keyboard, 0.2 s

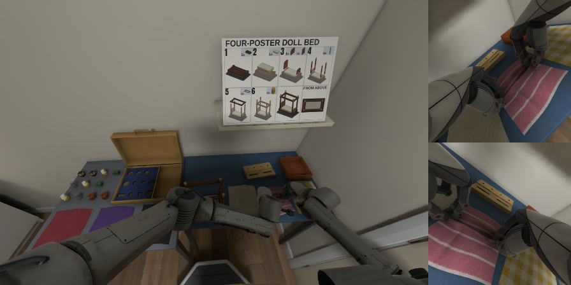R 393 770 350, -7 100 -1, -15 0 99, 0, tips 18 47 133, 26 59 135, 6 57 134, -11 46 61. L 262 770 321, 7 100 0, -16 1 -99, 0, tips 19 -49 130, 26 -62 135, 7 -58 132, -11 -46 61. Base. Head -4 45. Camera 785, 0 71 71, 100 0 0

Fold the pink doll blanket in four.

L> s2 thumb 0 -1 0 index -1 1 0 middle -1 3 -1
